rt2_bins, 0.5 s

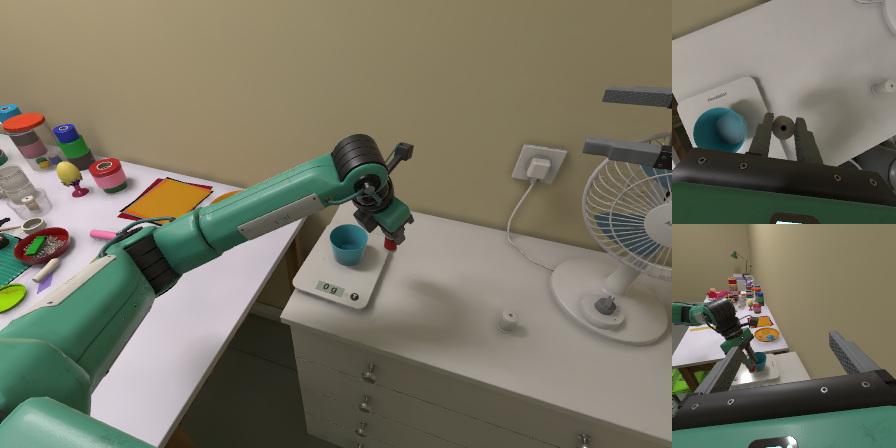R 675 -167 407, 29 94 -15, 94 -26 22, 110. L 637 88 149, 36 -25 -90, -57 -82 0, 27. Camera 135 27 624, 70 25 -68, 33 -94 0

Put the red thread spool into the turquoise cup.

0 128 128 128 128 128 128 0 148 193 122 129 129 154 206
